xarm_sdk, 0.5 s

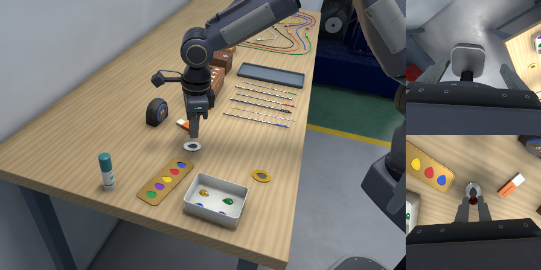R 409 -562 57, 0 0 -100, -48 -88 0, 17. L 445 -37 269, 0 0 -100, 0 -100 0, 110. Camera 787 -46 555, -49 -61 -63, -81 59 5
right.set_servo_cartesian([409.1, -562.0, 57.4, 179.9, -0.2, -28.4])
right.set_gripper_position(128)
left.set_servo_cartesian([444.6, -37.1, 269.2, -179.9, 0.1, -0.1])
left.set_gripper_position(850)

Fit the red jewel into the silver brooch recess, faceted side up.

right.set_servo_cartesian([409.4, -561.5, 31.1, 180.0, -0.1, -27.4])
right.set_gripper_position(94)
left.set_servo_cartesian([444.5, -37.1, 269.2, -179.9, 0.1, -0.1])
